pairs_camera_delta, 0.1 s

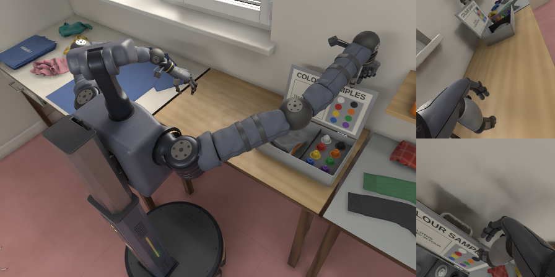R 533 -205 1063, 5 72 69, 65 -55 53, 23, tips 15 29 124, 24 67 125, 6 67 125, -10 40 66, -21 39 59. L -108 -230 1432, 12 66 74, -99 2 14, 46, tips 15 -16 124, 24 -77 125, 6 -77 125, -10 -41 65, -21 -39 59. Base. Camera 1006, -11 -66 -75

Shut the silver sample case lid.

R: position x=-1 y=+8 z=+6 rotation rx=+0.0 ry=-0.1 rz=+0.1 grip=-8 thumb thumb_x=+1 thumb_y=+8 thumb_z=-2 index index_x=-1 index_y=-4 index_z=-1 middle middle_x=+0 middle_y=-4 middle_z=-1 ring ring_x=+0 ring_y=+0 ring_z=-2 little little_x=+0 little_y=+0 little_z=-2 | L: position x=+0 y=+0 z=+0 grip=+1 thumb thumb_x=+0 thumb_y=+0 thumb_z=+0 index index_x=+0 index_y=+0 index_z=+0 middle middle_x=+0 middle_y=+0 middle_z=+0 ring ring_x=+0 ring_y=+0 ring_z=+0 little little_x=+0 little_y=+0 little_z=-1 | base forward=+0 left=+0 turn_left=+0.0
